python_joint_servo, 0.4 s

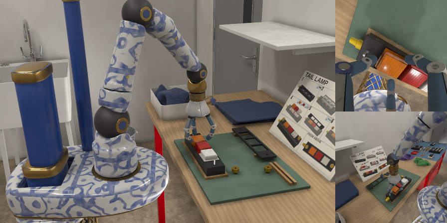R joints -44 15 -7 125 2 39 112, 344 220 77, 1 0 -100, 24 -97 1, 63, tips 0 -40 146, 35 19 146, -34 20 146. Torso joints 540. Base. Camera 243 -1056 676, -1 93 -36, 100 0 -3
arm.servo_j([-0.770, 0.269, -0.115, 2.187, 0.032, 0.680, 1.963])
arm.gripper.move(0.063)
arm.move_thumb(0.000, -0.040, 0.146)
arm.move_index(0.035, 0.019, 0.146)
arm.move_middle(-0.034, 0.020, 0.146)
torso.move(0.540)
base.move(0.000, 0.000, 0.000)

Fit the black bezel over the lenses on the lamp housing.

arm.servo_j([-0.772, 0.250, -0.116, 2.177, 0.029, 0.710, 1.967])
arm.gripper.move(0.064)
arm.move_thumb(0.000, -0.040, 0.147)
arm.move_index(0.035, 0.020, 0.146)
arm.move_middle(-0.034, 0.020, 0.147)
